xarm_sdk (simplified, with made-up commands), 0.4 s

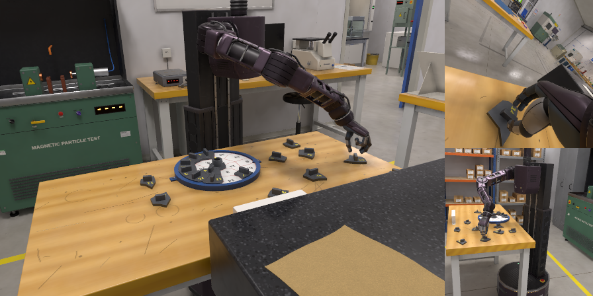R 499 130 47, 0 -1 -100, 82 57 0, 25, tips 12 21 104, 20 58 105, 5 58 105, -8 33 55, -18 33 50. Base. Camera 983 -960 497, -69 63 -36, 68 73 -3
arm.set_servo_cartesian([499.3, 129.6, 46.7, -179.8, 0.5, 124.8])
arm.set_gripper_position(263)
arm.move_thumb(12.4, 20.8, 104.4)
arm.move_index(20.2, 58.2, 105.3)
arm.move_middle(5.4, 58.3, 105.3)
arm.move_ring(-8.1, 33.4, 55.2)
arm.move_little(-18.1, 33.1, 49.6)
base.move(0.0, 0.0, 0.0)

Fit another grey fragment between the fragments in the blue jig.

arm.set_servo_cartesian([498.4, 128.2, 46.6, -179.8, 0.5, 124.8])
arm.set_gripper_position(260)
arm.move_thumb(12.5, 20.6, 104.4)
arm.move_index(20.2, 58.3, 105.3)
arm.move_middle(5.3, 57.8, 105.3)
arm.move_ring(-8.2, 33.3, 55.2)
arm.move_little(-17.9, 33.1, 49.4)
